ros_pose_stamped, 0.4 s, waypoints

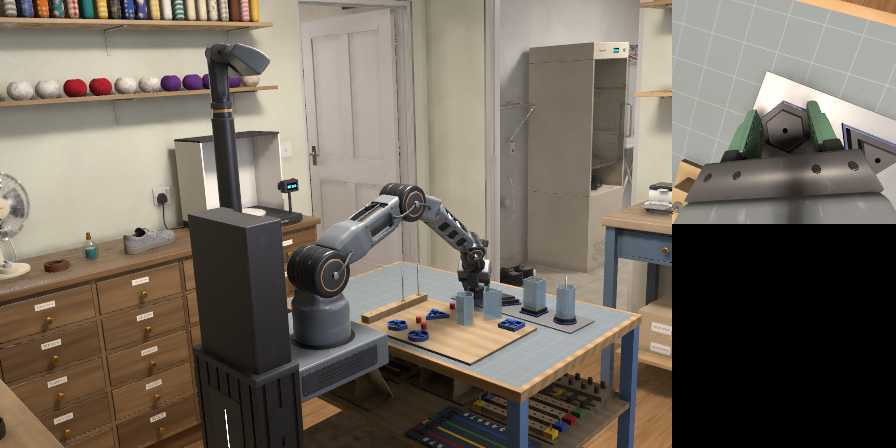R 733 43 40, 51 27 -82, 46 -89 0, 53. Base. Camera -852 -1131 695, 64 74 -22, 75 -66 -6
pose: {position: {x: 0.7329, y: 0.0427, z: 0.0396}, orientation: {x: -0.926, y: -0.228, z: -0.293, w: 0.072}}
gripper: {position: 0.0533}
base: {forward: 0.0000, left: 0.0000, turn_left: 0.000}

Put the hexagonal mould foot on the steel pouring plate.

pose: {position: {x: 0.7327, y: 0.0426, z: 0.0334}, orientation: {x: -0.926, y: -0.227, z: -0.293, w: 0.071}}
gripper: {position: 0.0433}
base: {forward: -0.0001, left: 0.0000, turn_left: 0.000}
